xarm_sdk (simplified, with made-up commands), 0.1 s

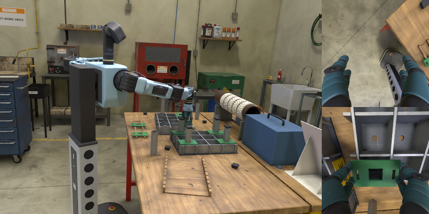R 591 -121 80, 0 0 -100, 50 86 0, 95, tips 19 -55 131, 19 56 132, -19 56 132, -19 -55 132. L 272 509 232, 0 0 -100, 41 -91 0, 112, tips 19 66 131, 19 -66 131, -19 -66 131, -19 66 131. Base. Camera -547 -1387 619, 56 79 -25, 82 -57 6
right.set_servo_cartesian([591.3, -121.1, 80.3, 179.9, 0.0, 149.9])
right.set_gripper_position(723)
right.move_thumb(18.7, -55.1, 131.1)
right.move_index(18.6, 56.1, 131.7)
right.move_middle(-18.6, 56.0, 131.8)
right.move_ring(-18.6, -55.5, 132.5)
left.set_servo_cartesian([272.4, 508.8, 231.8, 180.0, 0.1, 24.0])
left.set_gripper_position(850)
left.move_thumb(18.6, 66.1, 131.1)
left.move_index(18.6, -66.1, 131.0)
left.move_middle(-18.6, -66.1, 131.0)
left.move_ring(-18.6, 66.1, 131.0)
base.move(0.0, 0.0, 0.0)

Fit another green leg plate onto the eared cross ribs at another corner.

right.set_servo_cartesian([588.3, -122.6, 75.7, 180.3, 0.4, 149.9])
right.set_gripper_position(609)
right.move_thumb(18.6, -21.3, 130.1)
right.move_index(18.6, 3.2, 125.4)
right.move_middle(-18.6, 3.1, 125.8)
right.move_ring(-18.6, -5.4, 127.5)
left.set_servo_cartesian([272.2, 508.7, 231.9, 180.0, 0.2, 24.0])
base.move(0.1, 0.2, 0.0)
